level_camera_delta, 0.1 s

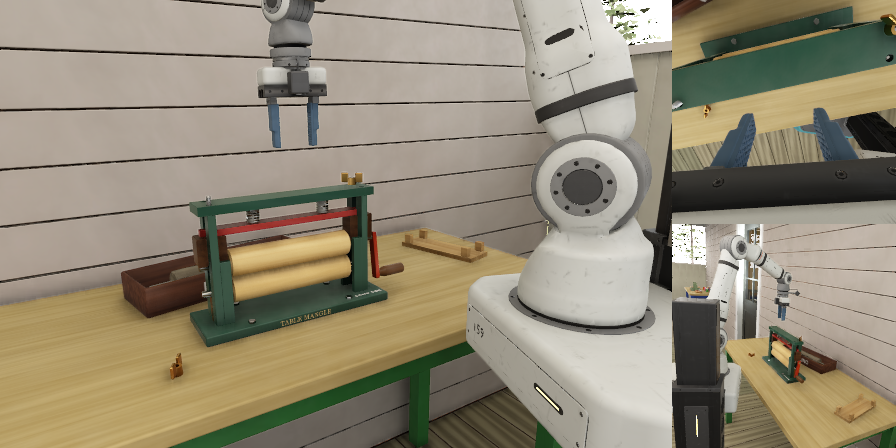R -74 52 834, 1 100 0, 92 -1 39, 56. Base. Camera 390, -1 24 97, 100 2 0

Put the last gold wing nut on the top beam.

R466518461499481501500 B500500500
